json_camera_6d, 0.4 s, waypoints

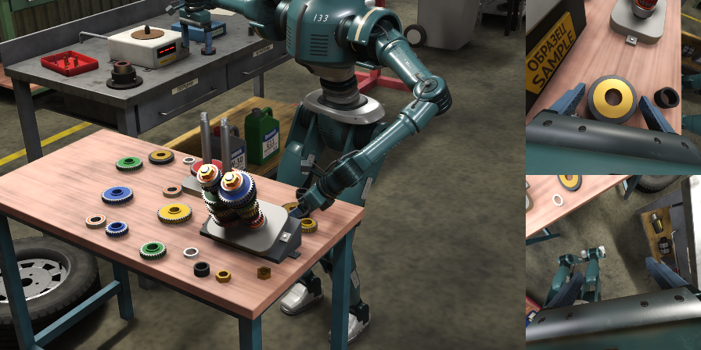R -218 -429 2304, 3 88 47, -68 -33 65, 110. L 88 94 1897, -62 48 62, 45 -42 78, 96. Base. Camera 985, -2 -89 -46
{"right": {"position": [-0.218, -0.429, 2.304], "rotation": [-0.730, 0.338, -0.593, -0.682, -0.325, 0.655], "gripper": 0.110}, "left": {"position": [0.088, 0.094, 1.897], "rotation": [-0.639, -0.768, -0.046, 0.454, -0.425, 0.783], "gripper": 0.096}, "base": [0.000, 0.000, 0.000]}

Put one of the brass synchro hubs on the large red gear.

{"right": {"position": [-0.218, -0.429, 2.304], "rotation": [-0.730, 0.338, -0.593, -0.682, -0.325, 0.655], "gripper": 0.110}, "left": {"position": [0.088, 0.094, 1.897], "rotation": [-0.639, -0.768, -0.045, 0.454, -0.424, 0.783], "gripper": 0.072}, "base": [0.000, 0.000, 0.000]}
